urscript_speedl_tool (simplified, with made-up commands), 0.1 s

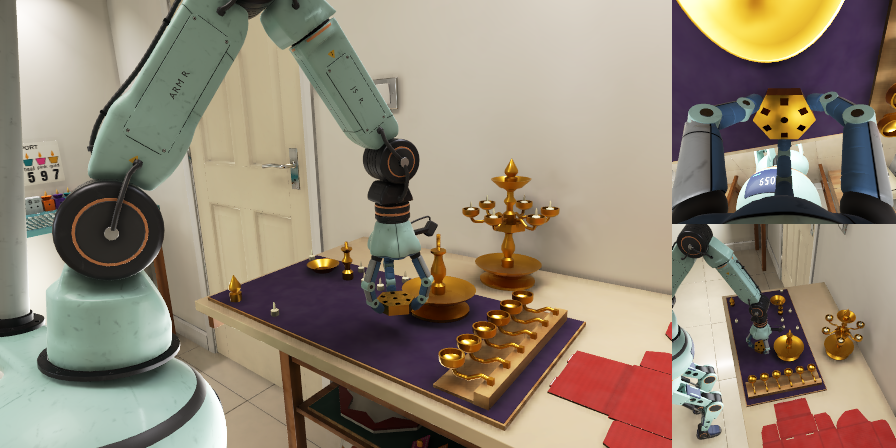R 88 343 759, 1 100 0, 7 0 -100, 55, tips 0 -35 146, 31 18 146, -31 18 146. Base. Camera 418, -1 25 97, 100 6 0

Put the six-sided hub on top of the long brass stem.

speedl(in_tool([0.113, -0.078, -0.211, 0.00, 0.01, -0.23]), a=5)
rq_move(182)
set_thumb([0.000, 0.000, 0.000])
set_index([0.000, 0.000, 0.000])
set_middle([0.000, 0.000, 0.000])
set_base([0.000, 0.000, 0.00])
